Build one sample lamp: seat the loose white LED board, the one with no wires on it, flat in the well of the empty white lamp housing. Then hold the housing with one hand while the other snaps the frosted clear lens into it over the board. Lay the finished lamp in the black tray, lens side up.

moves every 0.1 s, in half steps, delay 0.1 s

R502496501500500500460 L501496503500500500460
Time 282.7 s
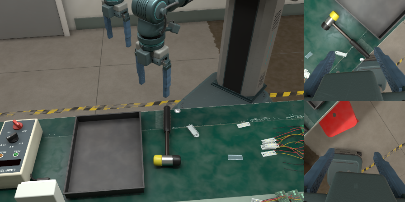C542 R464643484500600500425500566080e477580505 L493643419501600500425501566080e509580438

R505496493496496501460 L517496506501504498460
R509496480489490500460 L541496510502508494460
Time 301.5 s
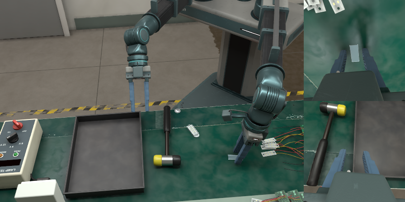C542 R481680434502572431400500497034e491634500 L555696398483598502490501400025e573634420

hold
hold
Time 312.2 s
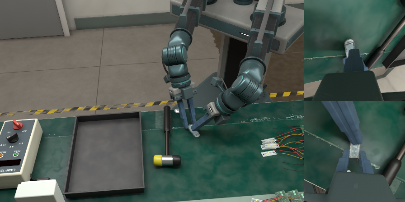C542 R522695430521587456410500457019e515639483 L526691423445581520422459453000e570639434

R489452507469500485500 L516480497505500510500
R471448503467500484500 L506488500
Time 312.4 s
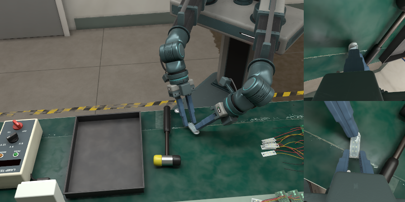C542 R522691431525582448410500457019e512639489 L528688423441578522424456452000e573639432

R450448497469500485500 L504494501499500502500
R426462489478500490500
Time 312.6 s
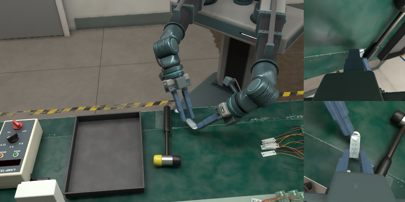C542 R519687431528575441410500457020e509639492 L528688422440577523425455452000e573639432

R405478480489500496500
R396490476 L499496502
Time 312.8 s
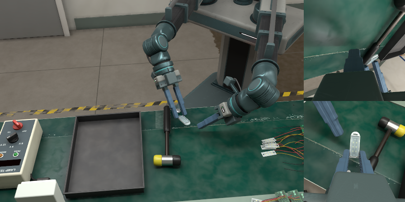C542 R509682429532568434410500457019e496639493 L529688422440577522425455452000e574639432

R396494476
R397496479500500500500
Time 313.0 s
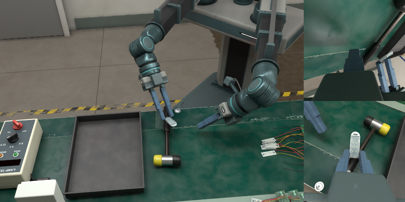C542 R500682427532567433410500457019e491639491 L529688422440577522425455452000e574639432

R397498481
R396502483504500501500
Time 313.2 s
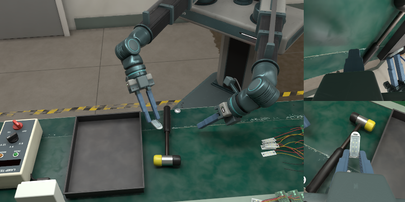C542 R486682423532567433410500457019e476639487 L529688422440577522425455452000e574639432

R398512483509500505500
R419528489519502511500
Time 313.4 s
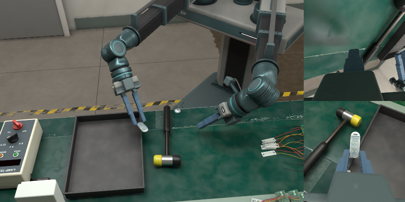C542 R475683421532569435410500456019e466639483 L529688422440577522425455452000e574639432

R446540492527502514500
R470540496529500514500
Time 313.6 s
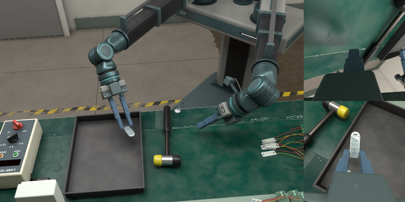C542 R467687420528575440410500457019e462639477 L529688422440577522425455452000e574639432

R485534499525500513500
R496522501518500508500
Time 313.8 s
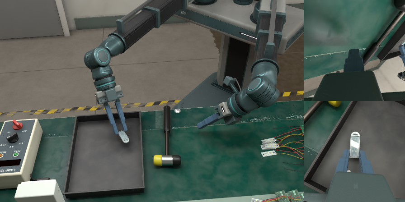C542 R464691419525582449410500457019e462639472 L529688422440577522425455452000e574639433

R497512501511500506500
R499506502508500503500
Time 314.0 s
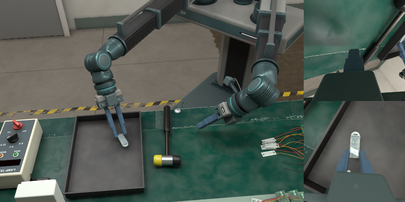C542 R464693419522586454410500457019e463639470 L529688422440577522425455452000e574639433

R501502503506500502500
R499500502504500501500
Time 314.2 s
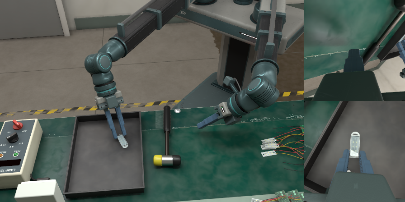C542 R464694419521587456410500457019e463639469 L529688422440577522425455452000e574639433

R499500502
hold
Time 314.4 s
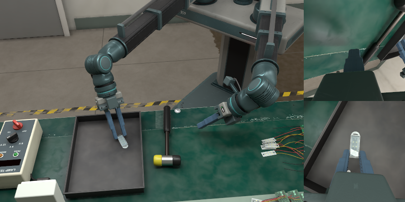C542 R464695419521588457410500457019e463639468 L529688422440577522425455452000e574639432

hold
R502498501500500500517
hold
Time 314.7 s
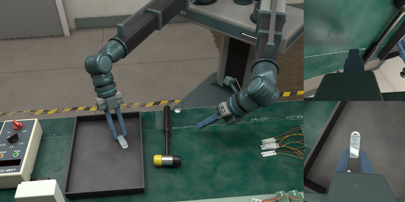C542 R464695419521588457410500457019e463639468 L529688422440577522425455452000e574639432

hold
hold
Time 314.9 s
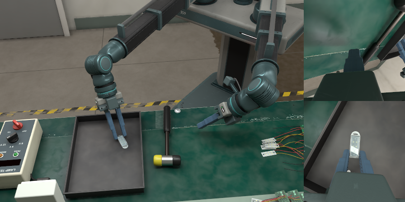C542 R464695419521588457410500457019e463639468 L529688422440577522425455452000e574639432

hold
hold
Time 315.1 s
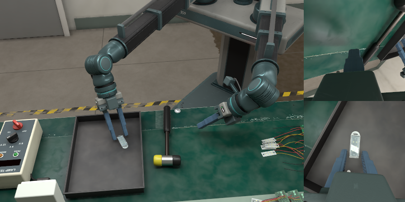C542 R464695419521588457410500457036e463639468 L529688422440577522425455452000e574639432

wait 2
R499494502 L499492502
R499482502e500486500 L499482502e499486497
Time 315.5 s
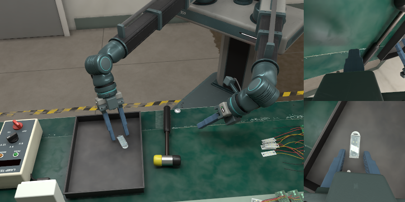C542 R464695419521588457410500457036e463639468 L528687422440577522425455452000e574639432

R501466503e500470500 L502466501e499470497
R501450503e499460502 L502450501e503460497
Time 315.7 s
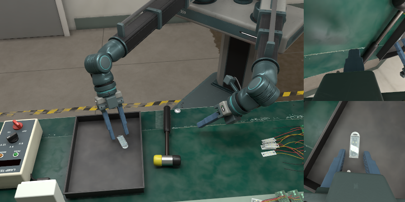C542 R464692419521588457410500457036e463636468 L529685422440577522425455452000e574636432

R501440503e498454506 L501438503e506454496
R499438502e498456506 L499438502e505456498
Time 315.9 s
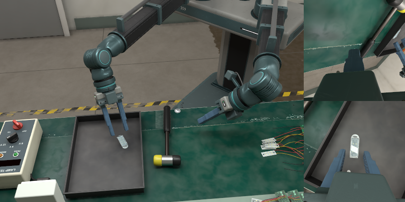C542 R464686419521587456410500457036e463631469 L529679422439576523425454452000e574631432

R499442502e499456502 L499442502e501456498
R499442502503500503500e500456500 L499444502e501456498
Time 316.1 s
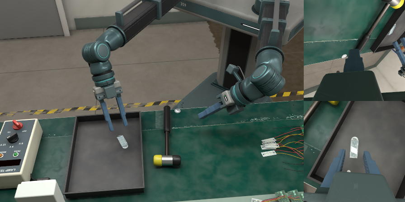C542 R464681419521587456410500457036e463626469 L529674422438575523426454452000e574626432

R500444500e500456500 L501446503e499456497
R502444501e499456497 L501446503e498456499
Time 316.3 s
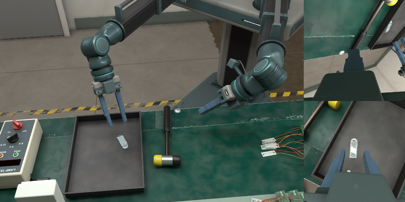C542 R464676419521587456410500457036e463621469 L529669422438575523426454452000e574621432

R501452503e500456494 L499454502e496456501
R501466503e501466492 L499468502e494466500
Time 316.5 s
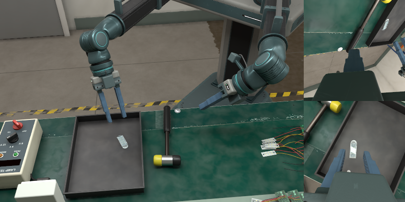C542 R464671419521588457410500457036e463616469 L529664422439576522425454452000e574616432

hold
hold
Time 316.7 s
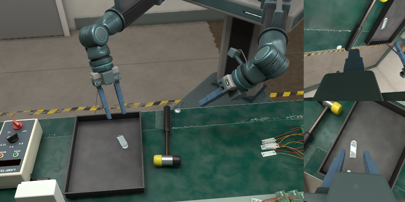C542 R464670419520588457410500457036e464614468 L529662422440577522425455452000e574614432

hold
hold
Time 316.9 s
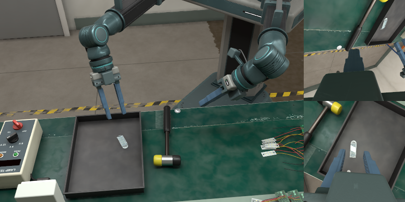C542 R464670419520588457410500457036e464614468 L529663422440577522425455452000e574614432

L501496503500500500536
hold
R499496502
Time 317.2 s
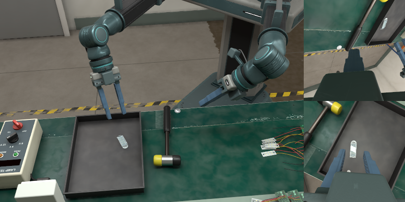C542 R464670419520588457410500457036e464614468 L529663422440577522425455452000e574614432

hold
hold
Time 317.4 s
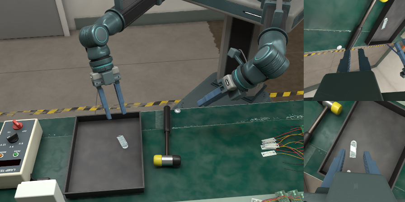C542 R464670419520588457410500457036e464614468 L529663422440577522425455452029e574614432

hold
hold
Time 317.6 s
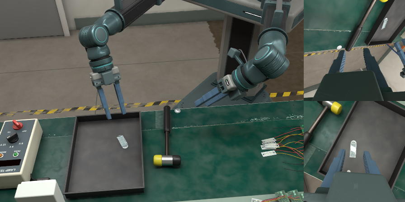C542 R464670419520588457410500457036e464614468 L529663422440577522425455452036e574614432

hold
hold
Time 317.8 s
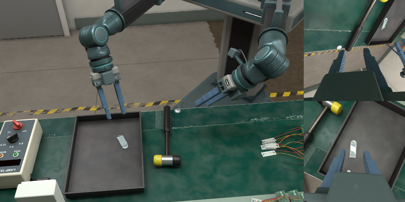C542 R464670419520588457410500457036e463614468 L529663422440577522425455452036e574614432

hold
hold
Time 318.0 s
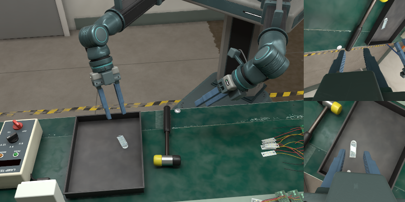C542 R464670419520588457410500457036e463614468 L529663422440577522425455452036e574614432

hold
hold
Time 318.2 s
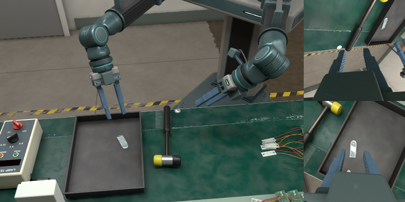C542 R464670419520588457410500457036e463614468 L529663422440577522425455452036e574614432

done
